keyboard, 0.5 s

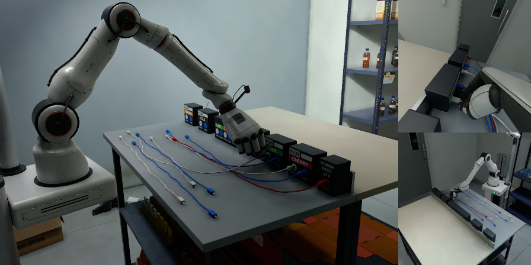R 203 447 1210, 33 93 17, 36 4 -93, 0, tips 20 57 176, 25 78 179, 9 64 89, -14 61 79, -31 59 72. Base. Camera 492, -1 28 96, 100 4 0

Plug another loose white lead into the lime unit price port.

> a1 thumb -1 -1 0 index 0 1 1
